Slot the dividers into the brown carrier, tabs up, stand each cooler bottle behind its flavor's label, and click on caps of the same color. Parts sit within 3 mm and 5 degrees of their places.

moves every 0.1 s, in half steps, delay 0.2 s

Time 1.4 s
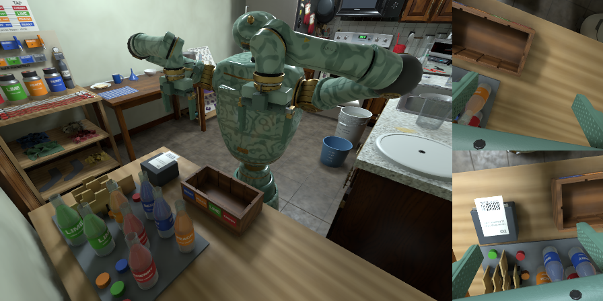C533 R460575425500600500586500448110e414526483 L527566371500600500585500448110e594527370

B487480583
B487480584
B487480584
B487480583
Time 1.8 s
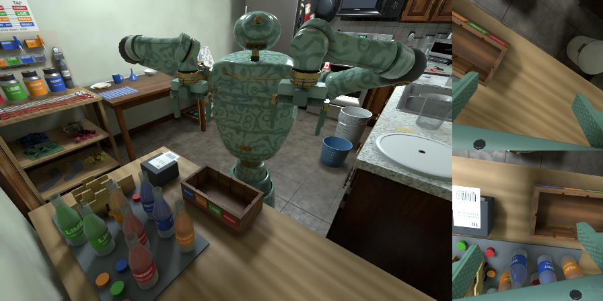C533 R475575416500600500596500473110e415526456 L554566382500600500596500473110e621527402

B487480582
B487480580
B487481576
B488482573
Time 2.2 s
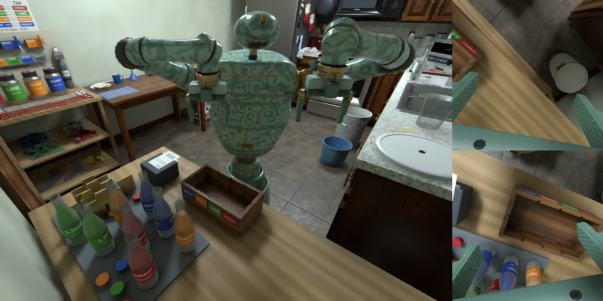C533 R490575412500600500600500497110e422526436 L575566398500600500600500497110e635527434

B489484569
B490485563
B491486557
B492488550
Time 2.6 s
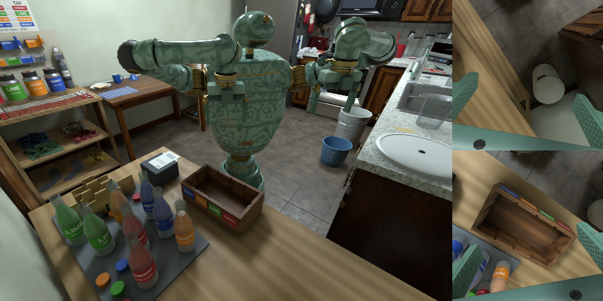C533 R502575411500600500599500516110e429526424 L588566412500600500599500515110e640527456

B493490543
B494492535
B495494526
B497496519
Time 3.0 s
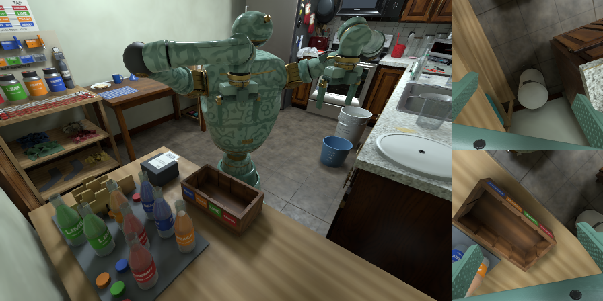C533 R511575411500600500595500530110e438526413 L596566425500600500596500529110e641527477

B499497510
hold
hold
hold
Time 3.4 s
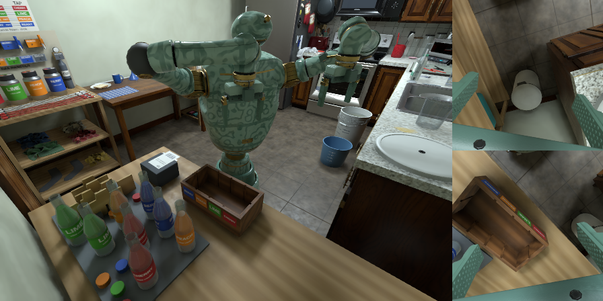C533 R514575412500600500594500534110e441526410 L598566430500600499594500534110e640527485

hold
R485504497500514500460
R467510492500530500460
R439518484500554500460
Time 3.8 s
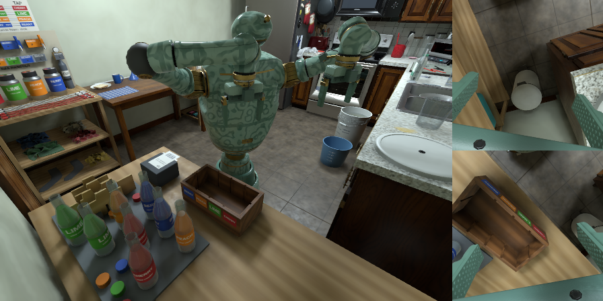C533 R513575412500600500594500533110e441526410 L598566430500600500594500534110e640527485

R418526478500574500460
R405530475500586500460
R400532475501590502485
R400532475501592502500
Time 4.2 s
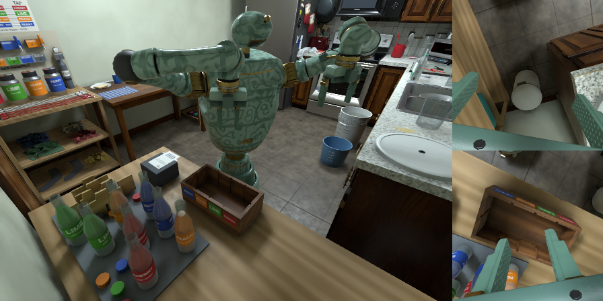C533 R500579408501600500599499489031e430531412 L598566430500600500594500534110e640527485

R401532474500592503500
R400532475500592503500
R400532475500592503500
R401532474500592503500
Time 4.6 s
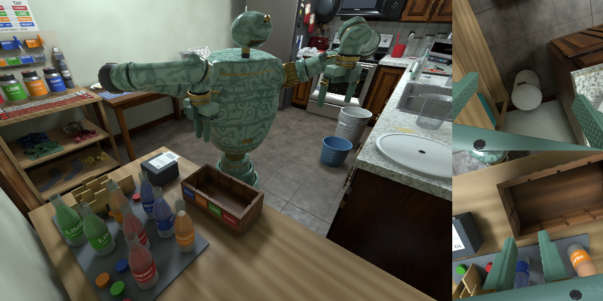C533 R478586402500600500570500429026e411541421 L598566430500600500594500534110e640527485

R400532472500590503500
R400532472500592503500
R400532475500592503500
R399532473500592503500
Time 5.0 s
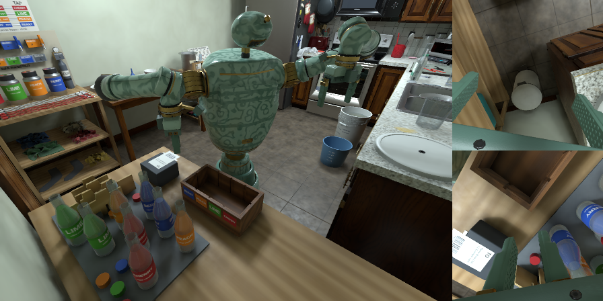C533 R457593396501600501510500401026e398552433 L598566430500600500594500534110e640527485

R400532472500592503500
R400532472500592503500
R401532474498590504500
R401532474498590504500e491522529
